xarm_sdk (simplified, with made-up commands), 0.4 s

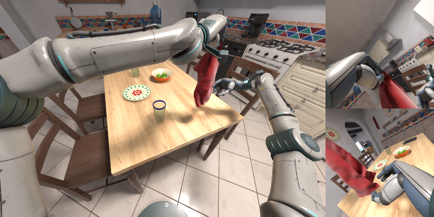R 610 -303 211, -42 83 -37, 89 46 2, 40, tips 16 19 122, 21 74 123, 4 75 123, -13 75 120, -28 77 107. L 561 -212 448, 59 -53 -61, -45 41 -79, 0, tips 17 -46 118, 22 -59 122, 4 -55 122, -12 -53 120, -28 -55 107. Camera 132 -3 544, 73 -3 -69, -4 -100 0
right.set_servo_cartesian([610.2, -302.7, 210.9, 176.6, -68.3, 120.4])
right.set_gripper_position(369)
right.move_thumb(15.5, 18.8, 122.0)
right.move_index(21.2, 73.9, 122.9)
right.move_middle(3.7, 74.6, 122.9)
right.move_ring(-12.8, 75.2, 119.6)
right.move_little(-27.6, 77.2, 107.1)
left.set_servo_cartesian([560.6, -212.2, 448.0, -127.8, 0.0, -132.1])
left.set_gripper_position(0)
left.move_thumb(16.7, -46.1, 118.3)
left.move_index(21.7, -59.0, 122.1)
left.move_middle(4.2, -55.2, 122.0)
left.move_ring(-12.5, -52.9, 119.7)
left.move_little(-27.7, -54.6, 107.1)

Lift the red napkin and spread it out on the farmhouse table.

right.set_servo_cartesian([605.4, -286.7, 202.4, 176.6, -68.3, 120.8])
right.set_gripper_position(310)
right.move_thumb(15.4, 24.7, 121.5)
right.move_index(21.2, 70.4, 122.9)
right.move_middle(3.7, 71.8, 122.9)
right.move_ring(-12.8, 73.7, 119.5)
right.move_little(-27.6, 75.3, 107.1)
left.move_thumb(17.6, -57.3, 113.0)
left.move_index(20.5, -46.3, 117.9)
left.move_middle(4.8, -51.9, 119.8)
left.move_little(-27.6, -54.5, 107.4)
